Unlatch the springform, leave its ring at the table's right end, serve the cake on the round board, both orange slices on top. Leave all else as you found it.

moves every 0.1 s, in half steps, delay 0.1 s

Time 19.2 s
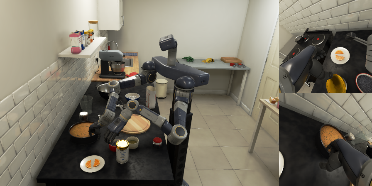C524 R422722559499600500414499551032t515517625i513584625m506543574r490540566l479539560e451651622 L457687514486598515572500569068t515494625i521412626m504412625r488411622l472409609e551669497

R522498479i502489500
R511490493i502490499
R502480504i501490499
R495466511498494498500i501492499
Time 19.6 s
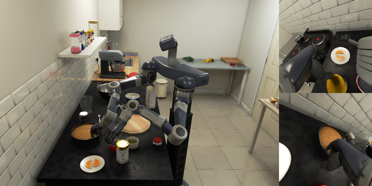C524 R425720556500600500414500551028t515517625i515577625m506543574r490540566l479539560e452652618 L457687513486598515572500569068t515494625i521412626m504412625r488411622l472409609e551669497

R490460515498488498500
R477474525496480498500i500501500e477480545
R468492534494472499500i499505501e473484564
R462500541494468499500
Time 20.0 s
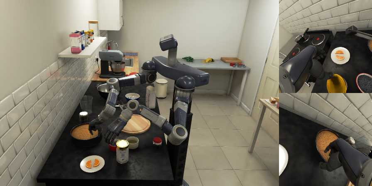C524 R421714559501600497408502540025t515517625i516572625m506543574r490540566l479539560e448648625 L457687513486598515572500569068t515494625i521412626m504412625r488411622l472409609e551669497

R461502543492466499500i499503500 L500500504
R460500541492466499500
R462500541492466499500i500501500
R462500541492466499500e495496575
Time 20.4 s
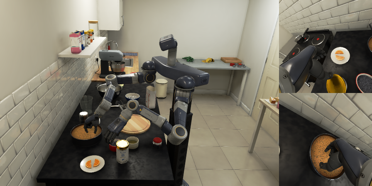C524 R412715568503600493401504515027t515517625i515576625m506543574r490540566l479539560e444647643 L457687513486598515572500569068t515494625i521412626m504412625r488411622l472409609e551669497

R464500540494466499500e498492571
R462498541492466499500
R460500541492466499500
R462500539492466499500
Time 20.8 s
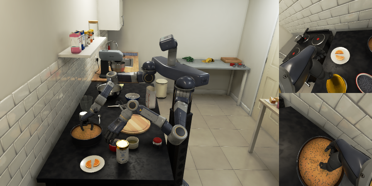C524 R403715577507599488401505488028t515517625i515576626m506543574r490540566l479539560e443646660 L457688513486598515572500569068t515494625i521412626m504412625r488411622l472409609e551669497

R462500539492466499500
R462500541492466499500e511504543
R462500541494466499500
R462498539494466501500
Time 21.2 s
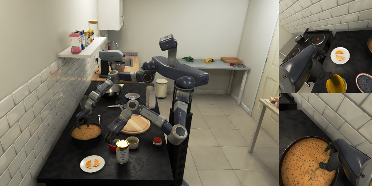C524 R394715585512598485408505462028t515517625i515576626m506543574r490540566l479539560e446647673 L457687514486598515572500569068t515494625i521412626m504412625r488411622l472409609e551669497

R462500539492466501500
R460500539492464499500
R462500539494464499500
R468500534494468501500
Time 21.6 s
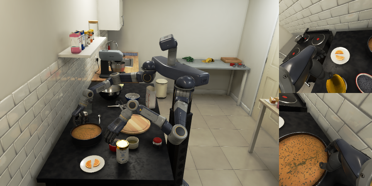C524 R385715594517597483421503439028t515517625i515576626m506543574r490540566l479539560e448653677 L457687514486598515572500569068t515494625i521412626m504412625r488411622l472409609e551669497

R473500529494472501500
R480498522496478500500
R488498516498486500500
R497498506498492500500
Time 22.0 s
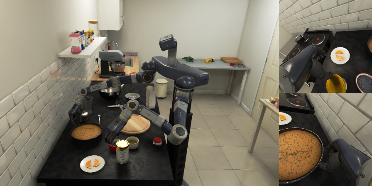C524 R379716600520596483434501425028t515517625i515576626m506543574r490540566l479539560e449658674 L457687514486598515572500569068t515494625i521412626m504412625r488411622l472409609e551669497

hold
hold
hold
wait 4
R502514500500502502500e497500494
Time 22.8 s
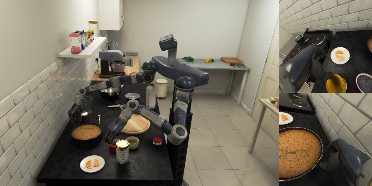C524 R379716600520596483435500424028t515517625i515576626m506543574r490540566l479539560e449658672 L457687514486598515572500569068t515494625i521412626m504412625r488411622l472409609e551669497

R500528498
R498536498
R500540498500502500500
R502534498
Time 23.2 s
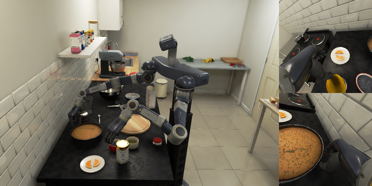C524 R378721600520597483435500424028t515517625i515576626m506543574r490540566l479539560e449660671 L457687514486598515572500569068t515494625i521412626m504412625r488411622l472409609e551669497

R504522496500502502500
R509516495
R511510493
R507504495
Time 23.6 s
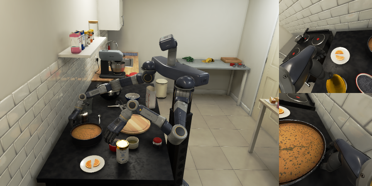C524 R379727599519597483434500425028t515517625i515576626m506543574r490540566l479539560e449663669 L457687513486598515572500569068t515494625i521412626m504412625r488411622l472409609e551669497

hold
Rt502500500
hold
Rt502505500i500495500
Rt502513500i500487500
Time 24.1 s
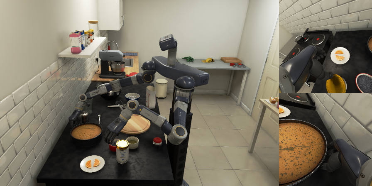C524 R379728598519597483434500425028t513517624i515576626m506543574r490540566l479539560e449664669 L457687514486598515572500569068t515494625i521412626m504412625r488411622l472409609e551669497

R504498502i500487500
Rt502506500
Rt503510497i502491497m500500498r500500499l500500499
Rt503521493i503481492m500500497r500500497l500500497
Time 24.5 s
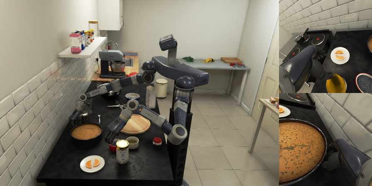C524 R379728599519597483434500425017t514523625i515566626m506543574r490540566l479539560e450664669 L457687514486598515572500569068t515494625i521412626m504412625r488411622l472409609e551669497

Rt504531489i505474488m500500497l501500497
Rt504528490m500500497r500500497
R506494497500502500500t505526491i503478491m500500497r500500497l501501498
R506494499500506500500t506516494m500500497l501500498
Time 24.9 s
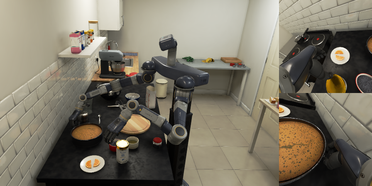C524 R379729599519597483434500425000t511543619i520551620m506543570r490540563l479539557e450664669 L457688514486598515572500569068t515494625i521412626m504412625r488411622l472409609e551669497

R506494503500508500500i500486494m500500497r500500497l500500498
R505494506500514500500t507512496i501486494m500500497r500500497l500500498
R505496509500520500500t508513495i502485493m500500497l500500498
R503496512500524502500t508510497i501489495m500500497r500501497l500501498e503488524
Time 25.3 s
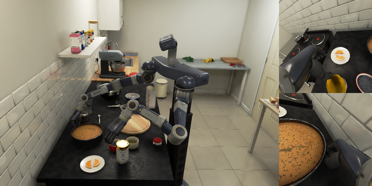C524 R380728599518597482428500431000t508544619i518549621m506543567r490540559l479540554e450664671 L457687513486598515572500569068t515494625i521412626m504412625r488411622l472409609e551669497

R503496512500526502500t508506499i501494498m500500497l500501498e501484524
R505496509498526500500t508502501i500499500m500501498e500486520
R505498507498524500500t508497503i500502502r500501499l500501499
R507498505500522500500t507495503i499504502m500501500r499502500
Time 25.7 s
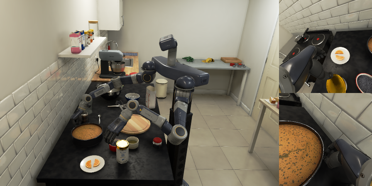C524 R380728601513597478416499446000t508543620i517550622m506544563r490541557l478541552e451661678 L457687514486598515572500569068t515494625i521412626m504412625r488411622l472409609e551669497

R508498503502518500500t507494503m500500502l500500501
R506500501500510500500t506497502i499505501m500500503r500501502l501499502
Ri499501501m500499503r500499503l501499503
Rt505499501i500501501m500499503r500499503l501499503
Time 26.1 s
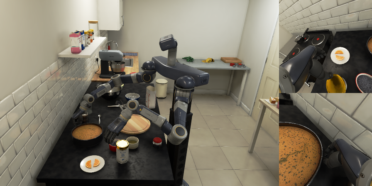C524 R380728602511597477410499456000t511537623i517555624m506544566r490542558l478541553e451658680 L457687514486598515572500569068t515494625i521412626m504412625r488411622l472409609e551669497

Rt504499501m500500504r500499503
Rt504499501r500499503l500499502
Rt504499500i500501500m500500503l500499502
Rr500500502l500500502
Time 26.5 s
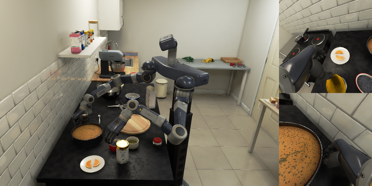C524 R380728602511597477410499456000t512536624i517555625m506544570r490541562l479539556e451658680 L457687514486598515572500569068t515494625i521412626m504412625r488411622l472409609e551669497

R508498499502500500500t503498500i499503500m500500502r500500502
R510498503504500502500t503496501i499506501m500500502r500500502l500500502
R511496505506500503500t503494501i499507500m500500502r500500502
R511496507506500503500i499506500m500500502r500500502
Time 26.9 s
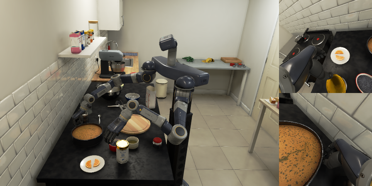C524 R381728602510597479410500456004t514533624i516560626m506544572r490540564l478539558e451658681 L457687514486598515572500569068t515494625i521412626m504412625r488411622l472409609e551669497

R507496507509500505500l501500501e495482494
R505498506509500505500e493478491
R504498504509500505500
R504500504511500505500
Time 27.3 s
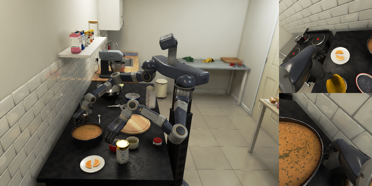C524 R382728604507599485410500456010t515529625i515564625m506544574r490540566l479539559e450653681 L457687514486598515572500569068t515494625i521412626m504412625r488411622l472409609e552668497

R504496504511500505500
R506498503509500505500
R506498503509500505500
R505498506509500505500
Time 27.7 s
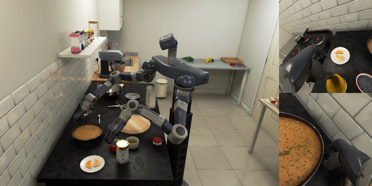C524 R382728605503600493410499456010t515529625i515565625m506544574r490540566l479539559e449651680 L457688513486598515572500569068t515494625i521412626m504412625r488411622l472409609e552668497

R505498506509500505500
R507498505511500505500
R506498503511500505500
R506496503508500503500
